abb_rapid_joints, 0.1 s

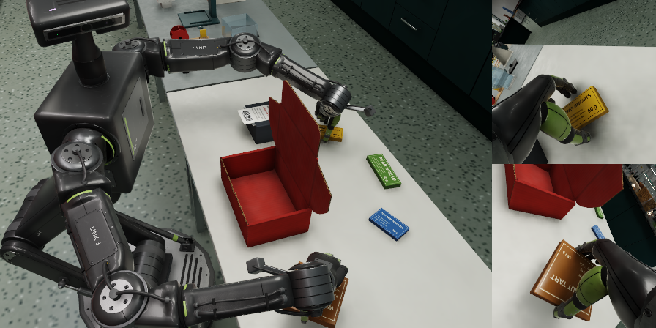R joints 79 61 -69 72 112 -77 -63, 535 -365 96, 8 -2 -100, 34 94 1, 96, tips 16 -15 121, 21 109 123, 4 106 125, -13 106 121, -28 100 104. L joints 93 13 -113 45 74 -95 109, 628 254 22, -10 3 -99, -18 -98 -1, 77, tips 15 -1 125, 24 -92 126, 6 -93 125, -10 -40 66, -21 -39 60. Torso joints 315. Base. Camera 412 -792 866, -3 72 -70, 100 5 1
T_ROB_R: MoveAbsJ [79.2,61.4,-68.8,72.2,112.1,-77.4,-63.3], vmax, fine, tool0;
T_ROB_R: g_MoveTo 96.0;
T_ROB_R: Set_thumb [16.3,-15.1,121.2];
T_ROB_R: Set_index [20.9,109.4,122.8];
T_ROB_R: Set_middle [3.8,105.9,125.1];
T_ROB_R: Set_ring [-12.6,105.5,121.1];
T_ROB_R: Set_little [-28.4,99.7,104.4];
T_ROB_L: MoveAbsJ [92.7,13.0,-112.7,45.0,74.2,-95.0,109.4], vmax, fine, tool0;
T_ROB_L: g_MoveTo 76.6;
T_ROB_L: Set_thumb [15.0,-1.0,124.7];
T_ROB_L: Set_index [23.8,-92.4,125.6];
T_ROB_L: Set_middle [6.1,-92.8,125.4];
T_ROB_L: Set_ring [-9.9,-40.3,66.0];
T_ROB_L: Set_little [-21.3,-39.4,59.7];
Set_torso [314.9];
Set_base [0.0,0.0,0.0];

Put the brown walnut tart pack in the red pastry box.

T_ROB_R: MoveAbsJ [81.0,60.9,-68.9,79.5,112.9,-78.8,-60.2], vmax, fine, tool0;
T_ROB_R: g_MoveTo 93.3;
T_ROB_R: Set_thumb [13.3,-4.2,124.2];
T_ROB_R: Set_index [20.9,98.8,126.8];
T_ROB_R: Set_middle [3.9,100.5,125.8];
T_ROB_R: Set_ring [-12.5,100.5,122.1];
T_ROB_L: MoveAbsJ [92.3,12.8,-113.8,44.8,74.9,-94.0,110.0], vmax, fine, tool0;
T_ROB_L: g_MoveTo 76.5;
T_ROB_L: Set_thumb [15.2,-0.7,124.7];
T_ROB_L: Set_index [23.9,-92.5,126.2];
T_ROB_L: Set_middle [6.8,-92.7,125.4];
T_ROB_L: Set_ring [-9.9,-40.4,65.4];
T_ROB_L: Set_little [-20.7,-39.6,59.8];
Set_torso [312.9];
Set_base [0.0,0.3,0.0];
